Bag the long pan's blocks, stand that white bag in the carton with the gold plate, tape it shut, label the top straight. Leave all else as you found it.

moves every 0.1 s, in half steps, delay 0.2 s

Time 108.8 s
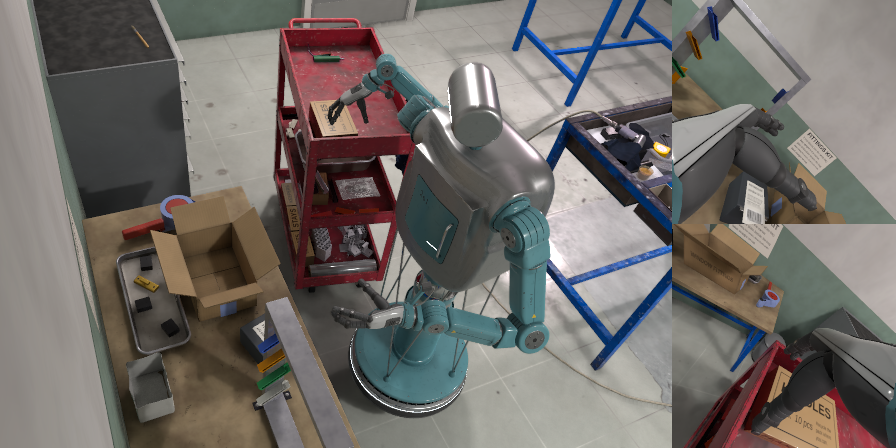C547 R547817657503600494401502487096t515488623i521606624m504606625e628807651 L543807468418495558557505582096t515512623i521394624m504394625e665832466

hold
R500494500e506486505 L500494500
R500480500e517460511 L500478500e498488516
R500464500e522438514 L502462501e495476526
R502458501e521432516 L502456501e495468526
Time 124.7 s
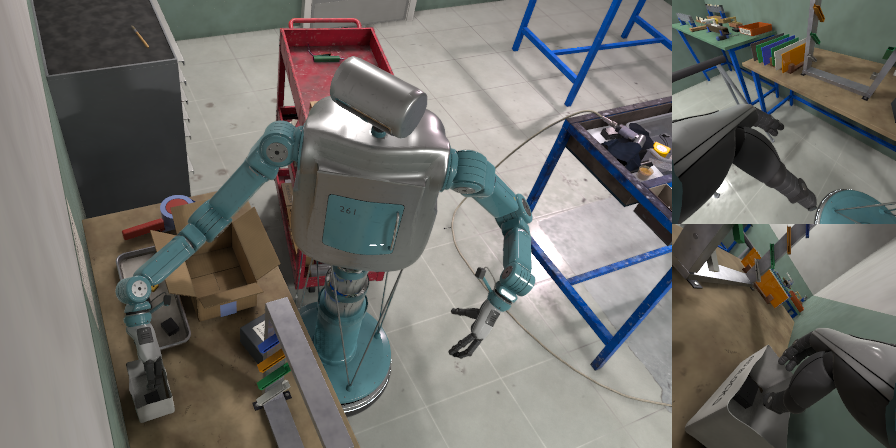C547 R422855435496595468544473415049t515515624i521579626m504579625e448813528 L618840469446581523510478597096t515512623i521394624m504394625e664806551

R472486582494492511500
R469500592500492507500e496500570
R470506595509492504500e492494560
R472510592519492502500
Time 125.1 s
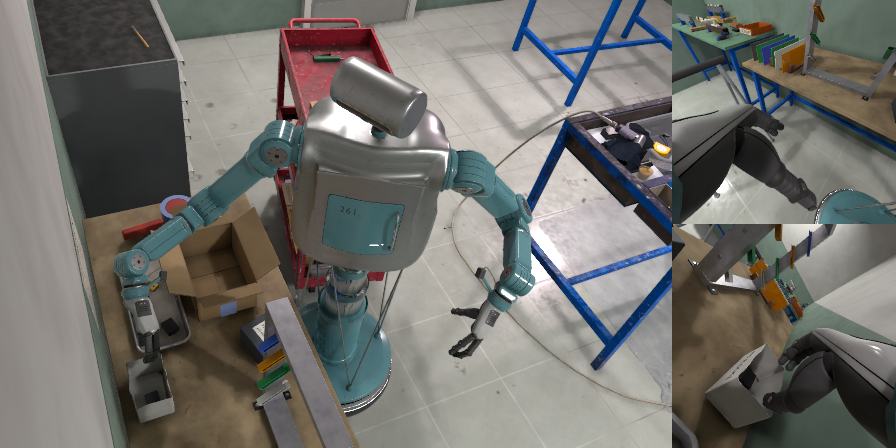C547 R417848450491593465551474418049t515515624i521579626m504579625e445813542 L618840469446581523510478597096t515512623i521394624m504394625e664806551

R477512586527490498500
R479516580532490494500
R478518574535492494500
R477524576535494494500
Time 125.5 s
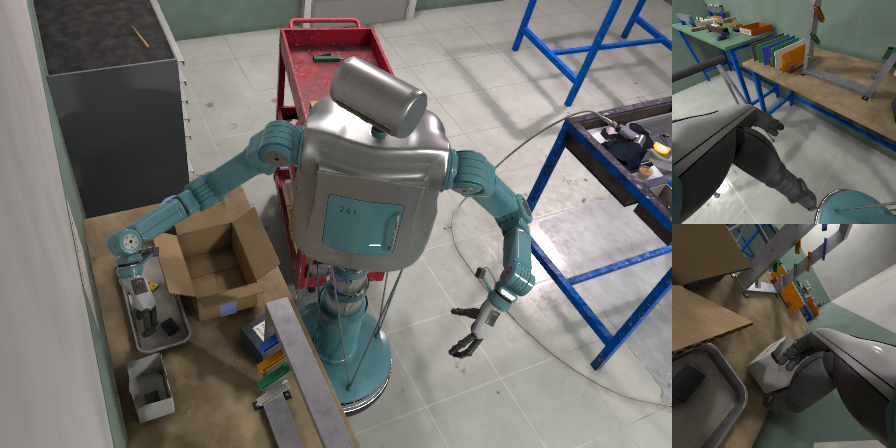C547 R411851470493597478556486419049t515515624i521579626m504579625e442810554 L618840469446581523510478597096t515512623i521394624m504394625e664806551

R474530581532494494500
R472534582529494495500
R470536578522496497500
R473534565515498497500
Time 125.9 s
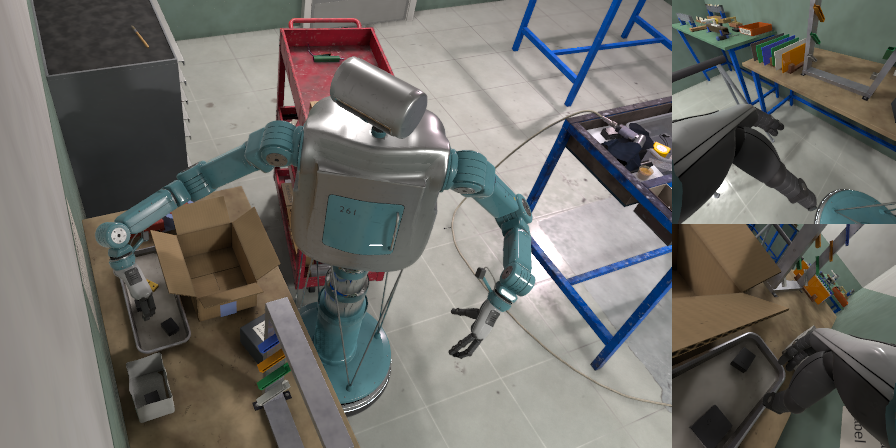C547 R406856488497600502560503420049t515515624i521579626m504579625e437803557 L618840469446581523510478597096t515512623i521394624m504394625e664806551

R479524544510500497500
R489514524506500499500
hold
hold
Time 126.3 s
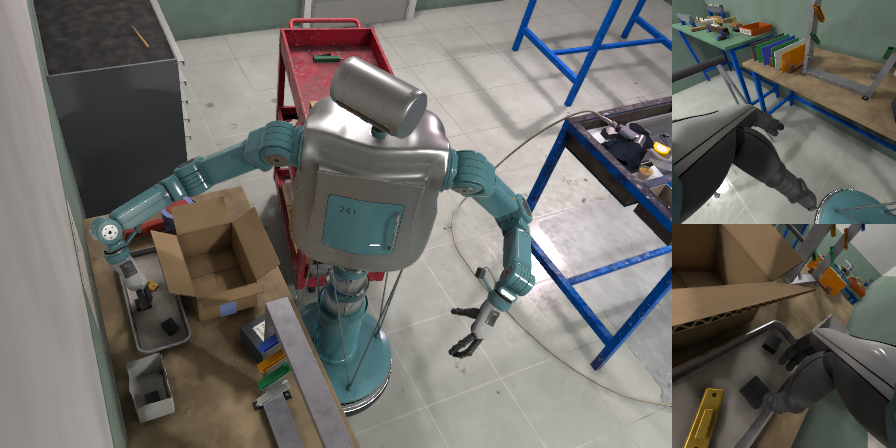C547 R401862500500599512561509421049t515515624i521579626m504579625e435801558 L618840469446581523510478597096t515512623i521394624m504394625e664806551

hold
R502510501501500498500t500496500i500504500m500504500
R503522502502502497500
R505536506505502494500
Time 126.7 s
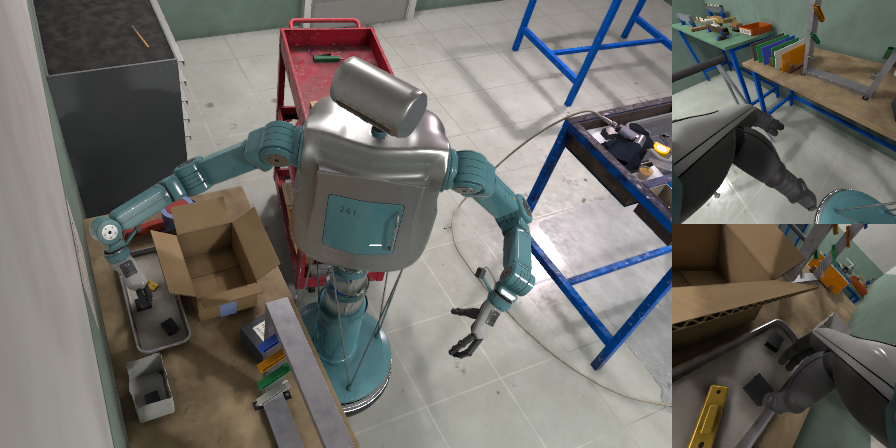C547 R401863501500599512561510422049t515515624i521579626m504579625e435800558 L618840469446581523510478597096t515512623i521394624m504394625e664806551

R507544508506502492500t500498500
R505542506
R504536505502502497500
R502528504
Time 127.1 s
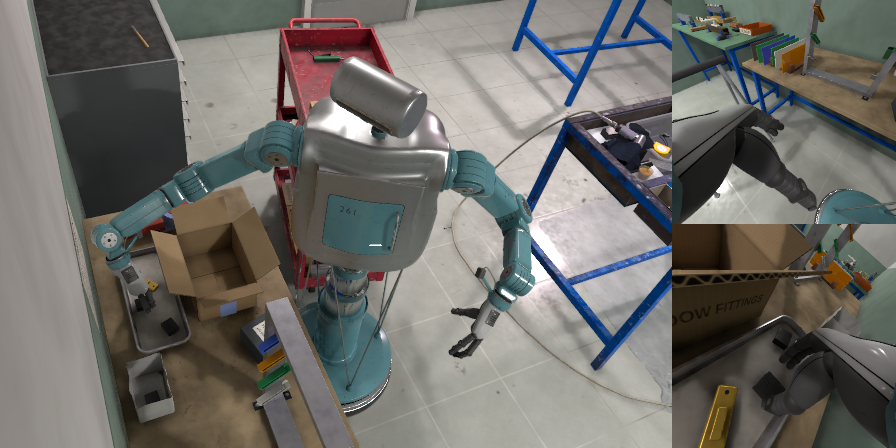C547 R402871503504599516561510421057t515511624i521583626m504583625e435802555 L618840469446581523510478597096t515512623i521394624m504394625e664806551

R502522501
R500512500
hold
hold
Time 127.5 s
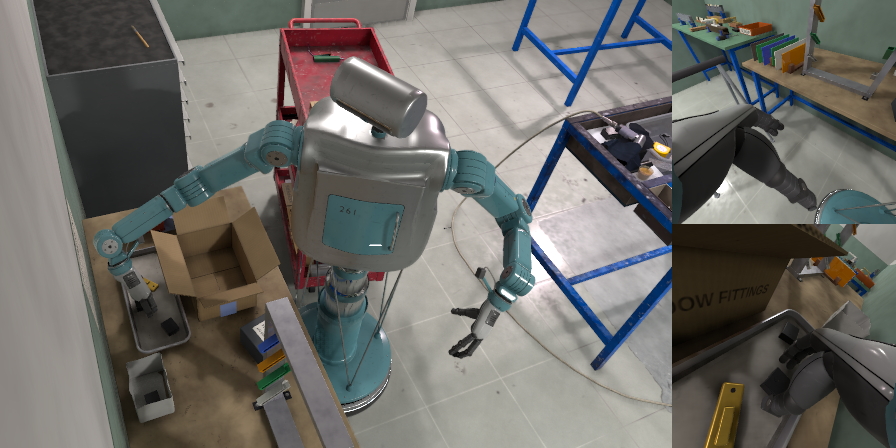C547 R403876503506598516560510421057t515511624i521583626m504583625e436803552 L618840469446581523510478597096t515512623i521394624m504394625e664806551

R497500498500504500500t500503500i500497500m500497500
R491500496500508500500t500505500i500495500m500495500
R489500494500510500500t500505500m500495500
R489498494500510500500t500505500i500495500m500495500
Rt500504500i500495500m500495500
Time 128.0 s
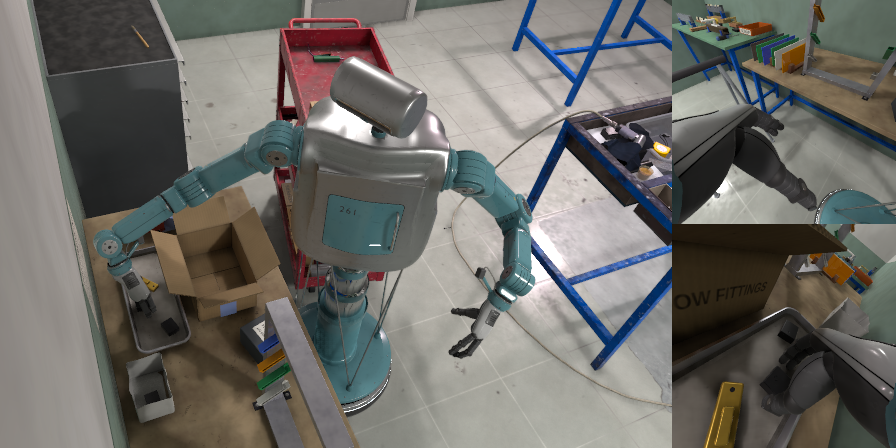C547 R402877503506598516558510419053t515513624i521580626m504580625e436803551 L618840469446581523510478597096t515512623i521394624m504394625e664806551

Rt500504500i500495500m500495500
R500500500500502500500t500504500i500494500m500495500
Rt500504500i500494500m500495500
Rt500504500i500494500m500495500
